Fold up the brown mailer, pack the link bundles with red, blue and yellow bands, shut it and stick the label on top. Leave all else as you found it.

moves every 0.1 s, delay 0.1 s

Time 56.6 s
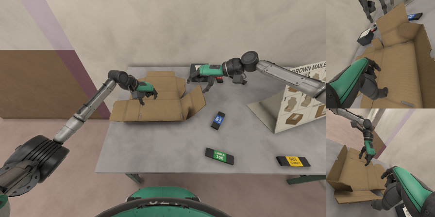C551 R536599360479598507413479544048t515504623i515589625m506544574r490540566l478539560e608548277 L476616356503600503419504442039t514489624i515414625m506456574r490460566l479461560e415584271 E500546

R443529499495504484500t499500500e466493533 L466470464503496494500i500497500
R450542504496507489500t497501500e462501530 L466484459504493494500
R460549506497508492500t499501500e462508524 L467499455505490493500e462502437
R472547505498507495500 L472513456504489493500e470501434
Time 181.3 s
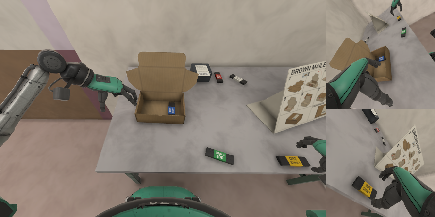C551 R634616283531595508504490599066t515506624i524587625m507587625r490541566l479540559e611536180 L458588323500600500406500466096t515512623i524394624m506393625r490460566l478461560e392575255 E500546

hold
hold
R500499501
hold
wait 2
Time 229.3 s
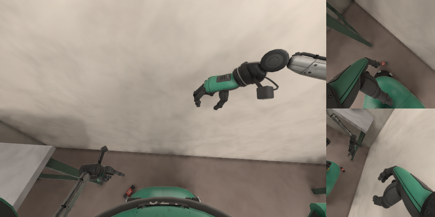C551 R542589324500600500406500534048t515515624i523578625m507578625r490540566l478539559e622531258 L431703286567574500574434488096t515512623i524395625m506394625r490460566l479461560e425602213 E500546

L495543488494467494500e512507521
L495540489495469494500e504505525
L496526492497480496500
L498510496
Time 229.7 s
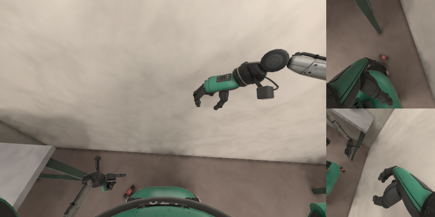C551 R542589324500600500406500534048t515515624i523578625m507578625r490540566l478539559e622531258 L429718284569569522566428520096t515512623i524395625m506394625r490460566l479461560e429604220 E500546

hold
hold
hold
hold
hold
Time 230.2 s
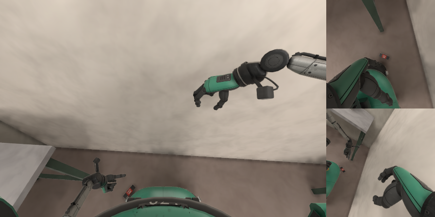C551 R542589324500600500406500534048t515515624i523578625m507578625r490540566l478539559e623531258 L429719283568569523566428522096t515512623i524395625m506394625r490460566l479461560e429604222 E500546

L499500500
hold
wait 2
Lt515502499i499493497m498513501r500502504l501501495
Li499494497m498515501r499499507
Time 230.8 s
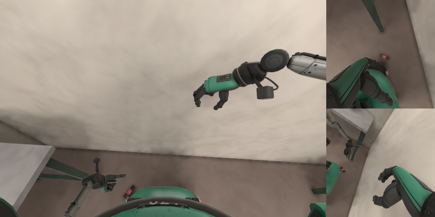C551 R542589324500600500406500534048t515515624i523578625m507578625r490540566l478539559e623531258 L429719283568569523566428522096t519512623i523394624m506397625r490460567l479461558e429604222 E500546

Lt513502499i500494497m497513501r499499507
Lt510501499i501494497m499514499r499498508
Lt511500499m500514499r499497508
Lt514500498m501514498r499497508
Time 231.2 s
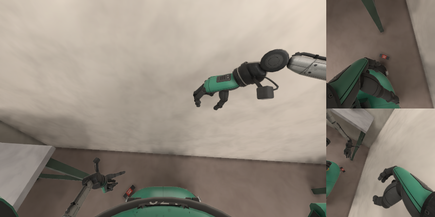C551 R542589324500600500406500534048t515515624i523578625m507578625r490540566l478539559e622531258 L429719283568569523566428522096t535514622i523392623m503415626r489459576l479462555e429604222 E500546

Lt515500497i501494498m501513497r500496508
Lt515500495i501494497m501513496r500495508
Lt515499495i500494497m501513495r500495507
Lt512499496i500494497m500512495r500494507
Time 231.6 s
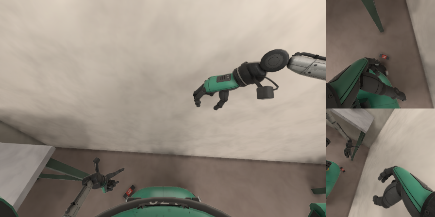C551 R542589324500600500406500534048t515515624i523578625m507578625r490540566l478539559e622531258 L429719283568569523566428522090t554514617i524386621m505432622r489454587l480462555e429604222 E500546

Lt508499497i500493496m500512494r500494507
Lt511499495m500511493r500493507
R500500500 L500500500t512498494i501495497m500511493r500492506
R500503500e501506499 L500502500t512498493i501493495m500510492r500492506
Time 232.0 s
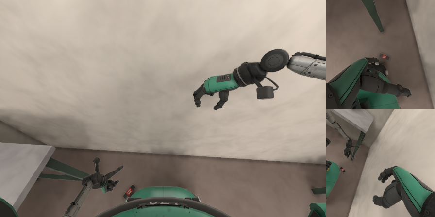C551 R542589324500600500406500534048t515515624i523578625m507578625r490540566l478539559e622531258 L429719283568569523566428522084t569512611i524379616m505448613r488446596l480462555e429604222 E500546

R500507500e501515500 L500507499t512497493m500509492r500491506e503508500
R500513500e501522501 L500513498499500500500t510498494i500495496m500509491r500491505e504514499
R500518500e502528501 L500517498t508498495m500508491r500490505e504519498
R500522501499500500500e502531502 L500521500t510497492m501507490r500492504e504522499
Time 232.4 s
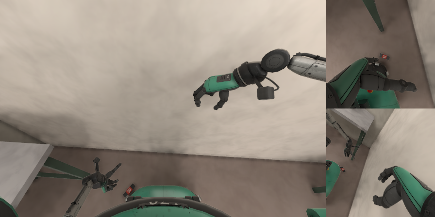C552 R542589322500600500406500534048t515515624i523578625m507578625r490540566l478539559e623533256 L429719281568569523566428523076t584509602i525374614m505462601r488432605l480462555e430604220 E500546

R500526500e502533502 L500525499t511496491i501495496m501507490r500494504e504524502
R500528500e502532502 L500528499t510497491i501495496m500506490r500496503e504525505
R500526500e502531501 L500527499t508497493i501495496m500505490r500496503e503524503
R500523500e502529502 L500524500t508497492i500495496m500504491r500496503e503524500
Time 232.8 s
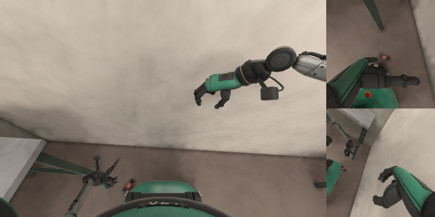C555 R542589318500600499406500534048t515515624i523578625m507578625r490540566l478539559e624536253 L429719276568569523566428523069t597505591i525371612m505470587r488425609l480462555e432603217 E500546

R500522500e502528502 L500521500t508496491i500495496m500502493r500497503e503524498
R500522500e502527502 L500521499499499500500t509495489i500495496m500500494r500497503e503523498
R500521500e502527502 L500521499t508495489i501495496m500499496r500497503e502523498
R500521500e502527502 L500522500t507495489i501495495m500498496r500496503e502524499
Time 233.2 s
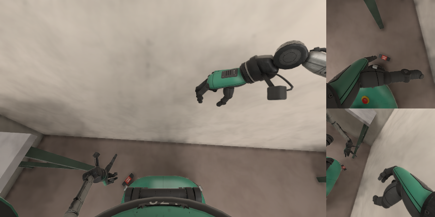C557 R542587313500600499406500534048t515515624i523578625m507578625r490540566l478539559e624536248 L429717271568570522566428524066t608499578i526365607m505471579r489421614l480462555e433601212 E500546

R500521500e502527502 L500521500t506495489m500498496r500496502e502524497
R500522500499500500500e502527503 L500522500t505496492i500495495m500498496r500496502e502524498
R500522500e502526503 L500521500t503498495m500498496r500496502e502524497
R500522500e502527502 L500522500t503497493i500496495m500498496r500496502e503524498
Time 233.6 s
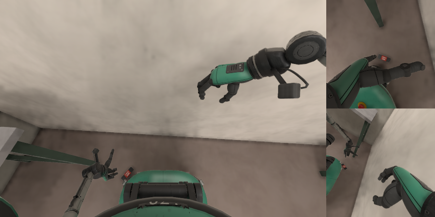C561 R542584308500600498406500534048t515515624i523578625m507578625r490540566l478539559e625535244 L429714265568570522565428524064t615494567i526361602m505468574r488415617l480462555e433599206 E500546

R500523500e502527502 L500523499t505495489i501496495m500498497r500496502e503524498
R500522500e502526502 L500522499t504495490i501496495m500498497r500496502e503524498
R500521500e502525502 L500521500t504495490m500497497r500496502e503524498
R500520500e502525502 L500520500t503494488i500496495m500497497r500496501e503524498
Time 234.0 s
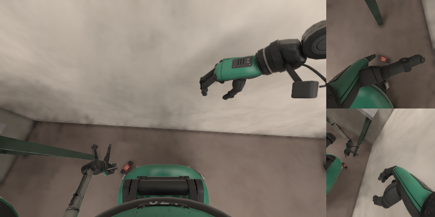C564 R542581303500600499406500534048t515515624i523578625m507578625r490540566l478539559e626532240 L429711260568570522565428524061t620488556i526359601m505466570r488410619l480462555e434595200 E500546

R500521500e502525502 L500521500t503494488i500496495m500497497r500496501e502524498
R500522500e502525502 L500521500t502495491m500497497r499496501e502524498
R500521500e502524501 L500521501i501496495m500497497r499496501e503524499
R500520500e502523501 L500520501i501496495r500496501e504523499
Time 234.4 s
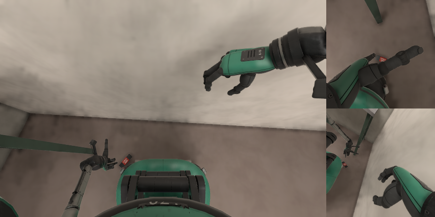C568 R542576296500600499406500534048t515515624i523578625m507578625r490540566l478539559e627529234 L429706253568570522566428524057t623481542i526357598m505461565r488404621l480462555e436592193 E500546

R500519500e502522501 L500520501m500499499r500496501e504523499
R500519500501500500500e502522501 L499520502i500499498r500496501e504523498
R500517499e502521500 L500518502501500500500r500495500e505524497
R500513499e502519500 L500513503i500502502r500495500e506521495
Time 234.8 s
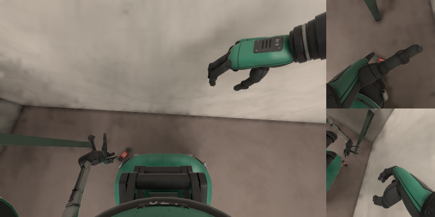C572 R542570289500600500406500534048t515515624i523578625m507578625r490540566l478539559e628524228 L429700247568570522566428523059t623481541i527355594m505460564r488398622l480462555e438588186 E500546

R500508499e501513500 L500508503i500502503r500495500e505515496
R500502499 L500503503501500500500i500502502e504508499
R500499500501500500500 L500501502e503502501
hold
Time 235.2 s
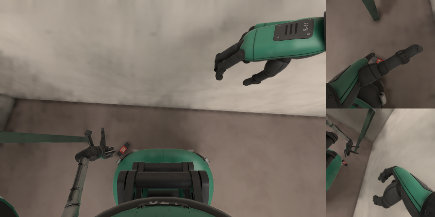C575 R542564286500600500406500534048t515515624i523578625m507578625r490540566l478539559e628521225 L429694245568569523566428523058t623481541i527357597m505460564r488393622l480462555e439585181 E500546

hold
hold
Lt499502504
Lt496508515
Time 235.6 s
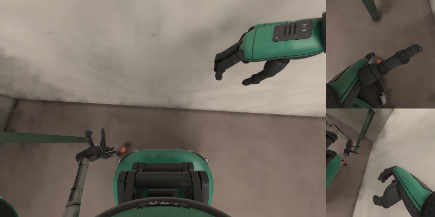C574 R542565287500600501406500534048t515515624i523578625m507578625r490540566l478539559e628521225 L429695246568569523566428522058t623481542i527357597m505460564r488393622l480462555e439585182 E500546

Lt496508515
Lt495508515
Lt494507514
Lt494506513
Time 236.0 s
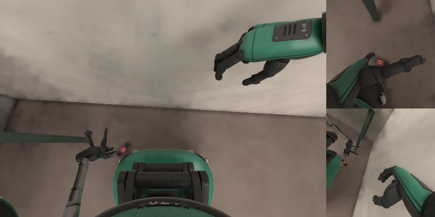C574 R542565287500600501406500534048t515515624i523578625m507578625r490540566l478539559e628521225 L429695246568569523566428522069t617492563i527357597m505460564r488393622l480462555e439586182 E500546

Lt494506512
Lt493505511
Lt492505512
Lt492505511
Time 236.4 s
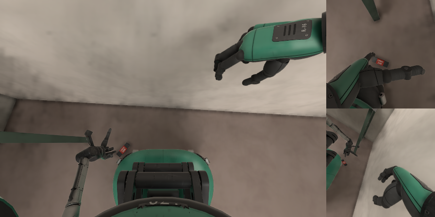C574 R542565287500600500406500534048t515515624i523578625m507578625r490540566l478539559e628521225 L429695246568569523566428522076t608499578i527357597m505460564r488393622l480462555e439586182 E500546

Lt492504510
Lt491504510
Lt489504511
L503505500t487505512
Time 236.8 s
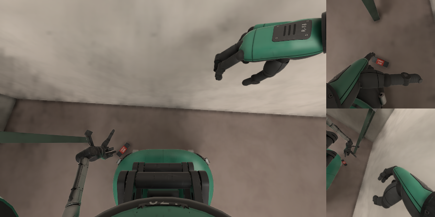C574 R542565287500600500406500534048t515515624i523578625m507578625r490540566l478539559e628521225 L429695246568569523566428522082t596505592i527357597m505460564r488393622l480462554e439586182 E500546

L506510500t485505512e496502505
L508513500t484504511e493502506
L507513499t486503509e493502506
L507513499t484503509e495503507
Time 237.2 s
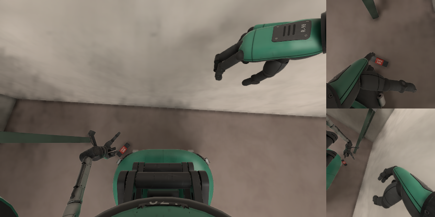C574 R542565287500600500406500534048t515515624i523578625m507578625r490540566l478539559e628521225 L431699246568569523566428523087t579510606i527357597m505460564r488393622l480462554e438586184 E500546

L507513500t487502507e496503508
L507513500e496503509
L507513499e496503509
L507513499e496504509
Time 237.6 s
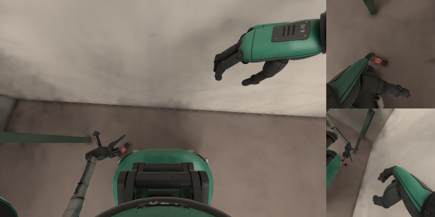C574 R542565287500600500406500534048t515515624i523578625m507578625r490540566l478539559e628521225 L434705246568569523566428523090t564513614i527357597m505460564r488393622l480462554e436588187 E500546

L508513499e497504510
L507513500e497504511
L507513500e497504512
L507513500e498505512
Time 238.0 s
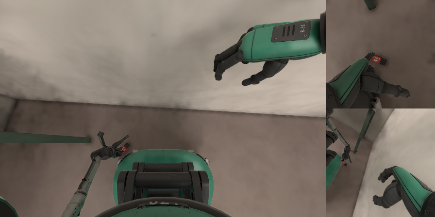C574 R542565287500600500406500534048t515515624i523578625m507578625r490540566l478539559e628521225 L437711246568570523566428523090t563513614i527357597m505460564r488393622l480462555e434590192 E500546

L506512500e499504512
L504508500e499502508
hold
hold
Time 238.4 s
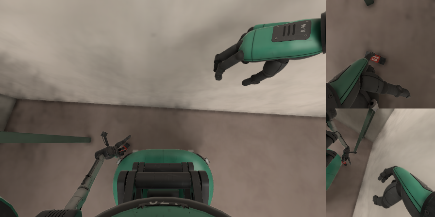C574 R542565287500600500406500534048t515515624i523578625m507578625r490540566l478539559e628521225 L439715246568570523566428523090t563513614i527357597m505460564r488393622l480462555e434591196 E500546

hold
L500503500i500500501
L500507500500499500500e498502509
L500509501500498500500i499500500e497503512
L499509501500497500500i500500499e497503512
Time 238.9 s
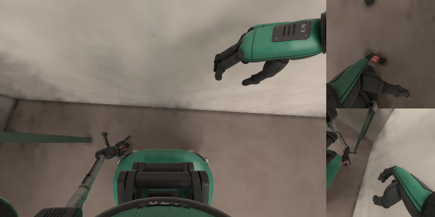C574 R542565287500600500406500534048t515515624i523578625m507578625r490540566l478539559e628521225 L439716246568570524566428523090t563513614i527356597m505460564r488393622l480462554e434591197 E500546

L499509501500497501500i500500499e499503513
L500509501500497501500e501503514
L499509501i500500501e503503515
L500510502501498500500i500501501e503504517
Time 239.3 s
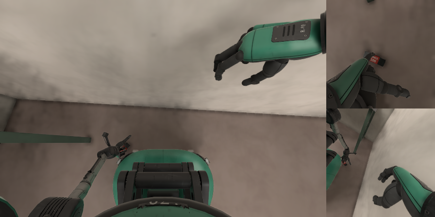C574 R542565287500600500406500534048t515515624i523578625m507578625r490540566l478539559e628521225 L438720247566570527565429526090t563513614i527357596m505460564r488393622l480462555e433593204 E500546

L500510502500497500500i500500501
L500509501500497500500
hold
Li500498498
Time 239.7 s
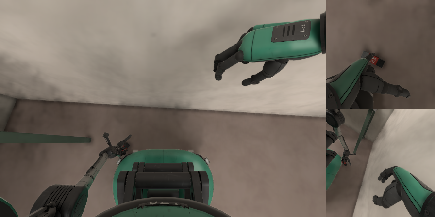C574 R542565287500600500406500534048t515515624i523578625m507578625r490540566l478539559e628521225 L438724247565570530564428528090t563513614i527356597m505460564r488393622l480462555e434594211 E500546

L499500500
hold
Li500498498
L500500500
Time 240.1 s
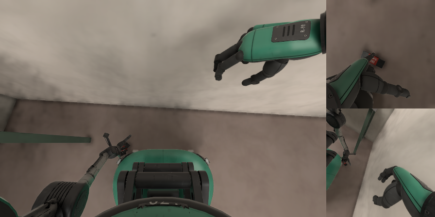C574 R542565287500600500406500534048t515515624i523578625m507578625r490540566l478539559e628521225 L438724247565570530564428528090t563513614i527356596m505460564r488393622l480462554e434594211 E500546

L500502500i500498498
L500504500500500501500i500500499
L501505500i500500499
L500505500i501498498
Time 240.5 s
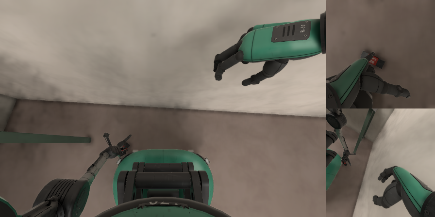C574 R542565287500600500406500534048t515515624i523578625m507578625r490540566l478539559e628521225 L438725247565570530564429528091t563513614i527355595m505460564r488393622l480462554e435594213 E500546

L499506500i501498498
L499505500i500498498e503499534
L501502499e502499524
Li500499499
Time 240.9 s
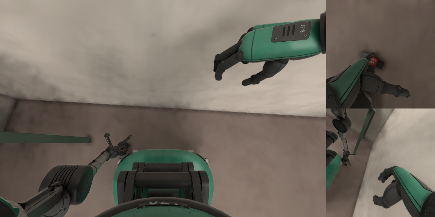C574 R542565287500600500406500534048t515515624i523578625m507578625r490540566l478539559e628521225 L438727248565570530564429528091t563513614i527354594m505460564r488393622l480462554e436594223 E500546

Li500501501
L500500500i500501501
Li500501501r499493498
Li500498498
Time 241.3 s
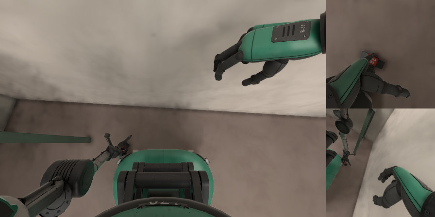C574 R542565287500600500406500534048t515515624i523578625m507578625r490540566l478539559e628521225 L438727247564570530564429528090t563513614i527356597m505460564r488393622l480462554e436594226 E500546

Li500498498r499493498
Lr499494497
Lr499495497
Lr499495497
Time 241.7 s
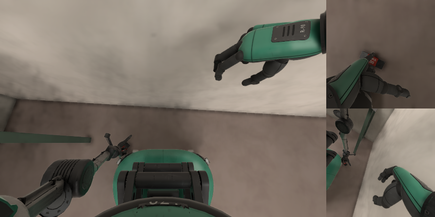C574 R542565287500600500406500534048t515515624i523578625m507578625r490540566l478539559e628521225 L438727247564570530564429528090t563513614i527355596m505460564r486383618l480462554e436594226 E500546

Lr500495498
hold
Lr500497499
Lr501497498
hold
Lr502498498
hold
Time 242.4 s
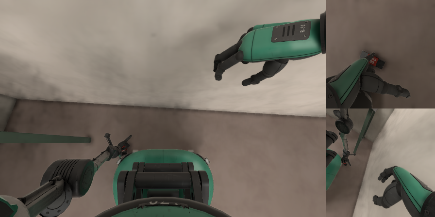C574 R542565287500600500406500534048t515515624i523578625m507578625r490540566l478539559e628521225 L438727247564570530564429528090t563513614i527356596m505460564r486378615l480462554e436594226 E500546

Lr502498498
hold
Lr501499500
Lr501502502
Lr500502502
Lr499503502
Li499504505r499500500
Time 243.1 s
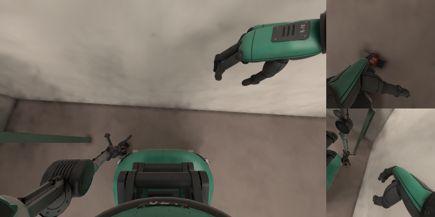C574 R542565287500600500406500534048t515515624i523578625m507578625r490540566l478539559e628521225 L438727247564570530564429528090t563513614i527356596m505460564r487378616l480462554e436594226 E500546

hold
Li499504505
Li498505505r500499499
Li497504505
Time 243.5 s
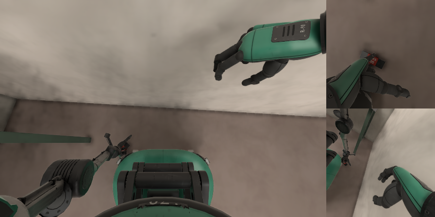C574 R542565287500600500406500534048t515515624i523578625m507578625r490540566l478539559e628521225 L438727247564570530565429528089t563513614i527358600m505460564r486378616l480462554e436594226 E500546

Lr500498499
Lr500497498
Lr501496498
Lr503495497
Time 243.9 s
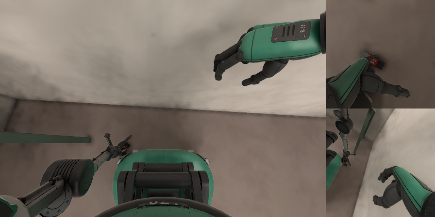C574 R542565287500600500406500534048t515515624i523578625m507578625r490540566l478539559e628521225 L438727247564571530565429528087t563513614i526362603m505460564r485379616l480462555e436594226 E500546

Lr504495497
hold
hold
Lr504497498
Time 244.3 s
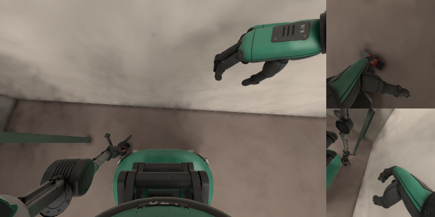C574 R542565287500600500406500534048t515515624i523578625m507578625r490540566l478539559e628521225 L438728247564571530565429528087t563513614i527362604m505460564r485378615l480462554e436594226 E500546

Lr504497499
hold
L499499501e499501486
L500498501501500499500r503498498e498502474
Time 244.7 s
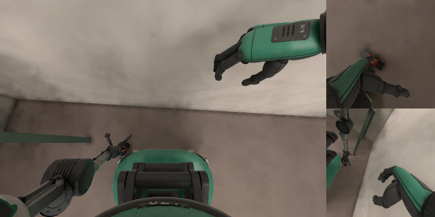C574 R542565287500600500406500534048t515515624i523578625m507578625r490540566l478539559e628521225 L438728247564571530565430528087t563513614i527362604m505460564r485378616l480462554e436594225 E500546

L500496500e496501472
L501495500e495500477
L501495500r503498499
L501496500r503499500
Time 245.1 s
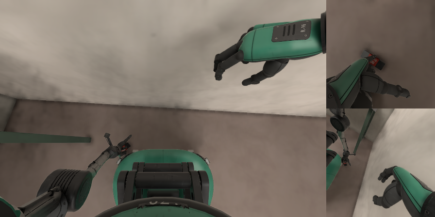C574 R542565287500600501406500534048t515515624i523578625m507578625r490540566l478539559e628521225 L438727247564571530565429528086t563513614i525363605m505460564r486377615l480462554e435594218 E500546

L500494500i499500500
L499491501
L499490501
L499490501
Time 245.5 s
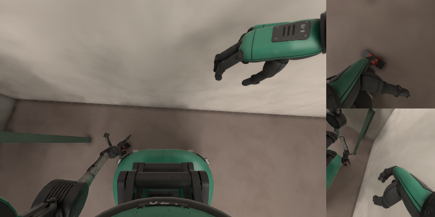C574 R542565287500600500406500534048t515515624i523578625m507578625r490540566l478539559e628521225 L438724247564571530565429528086t563513614i523364605m505460564r489376615l480462554e433593208 E500546

L499490501
L499490500
L500493501
hold
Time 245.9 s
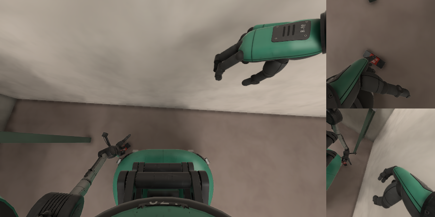C574 R542565287500600500406500534048t515515624i523578625m507578625r490540566l478539559e628521225 L438720248564571530565429528086t563513614i523364605m505460564r489376615l480462554e432592202 E500546

hold
hold
Li502498498m500500503r499506503
Li503498498m501500503r498506503
Lm501500503r496506503
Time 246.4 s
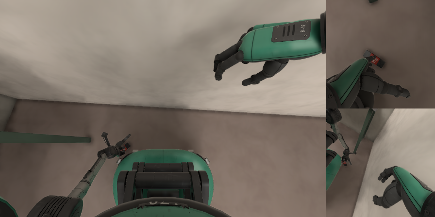C574 R542565287500600500406500534048t515515624i523578625m507578625r490540566l478539559e628521225 L438720248565570530565429528086t563513614i524364605m505460566r488379616l480462555e432592202 E500546

Li501498498m500500504r496507503
Lr497507503
Lm499500504r497507503
Li500498498m499500504r497507502
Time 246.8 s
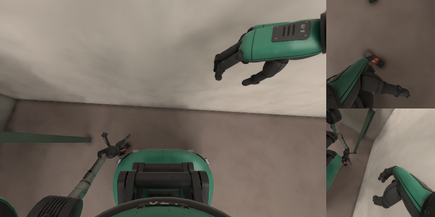C574 R542565287500600500406500534048t515515624i523578625m507578625r490540566l478539559e628521225 L438720248565570530565429528087t563513614i526362604m506460570r484387620l480462554e432592202 E500546

Lm500499504r498507502
Li500498498m500499504r499507502
Li501498498m500499504r500507502
Li501498498m500499504r501507501
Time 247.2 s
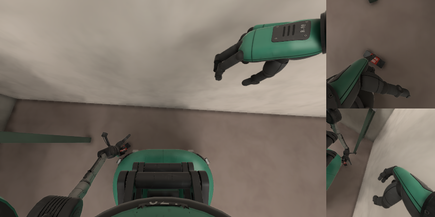C574 R542565287500600500406500534048t515515624i523578625m507578625r490540566l478539559e628521225 L438720248565570530565429528088t563513614i526360602m505459575r481396623l480462554e432592202 E500546

Li500498498m500499504r501507501
Li500496495m500497508r502514502
L500500500501505500500i500496495m500496508r502514501
L500501500501511499500i501496495m500496508r502514500
